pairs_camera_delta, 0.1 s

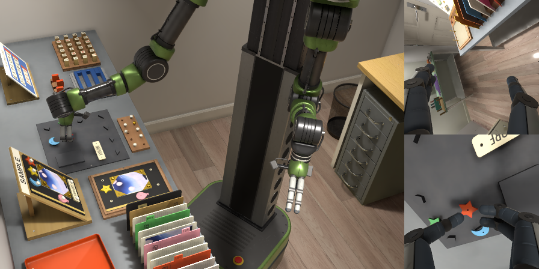R -505 1 2019, -7 68 73, 4 73 -68, 24, tips 0 -21 129, 12 20 130, -12 20 130. L 260 215 1559, -21 97 -11, 7 13 99, 126, tips 0 75 145, 12 -74 147, -12 -74 147. Base. Camera 1434, 8 -73 -68

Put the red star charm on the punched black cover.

R: position x=-6 y=-3 z=+7 rotation rx=+0.2 ry=-0.2 rz=+0.3 grip=+1 thumb thumb_x=+0 thumb_y=+0 thumb_z=+0 index index_x=+0 index_y=+0 index_z=+0 middle middle_x=+0 middle_y=+0 middle_z=+0 | L: position x=+0 y=+0 z=+0 | base forward=+0 left=+0 turn_left=+0.0
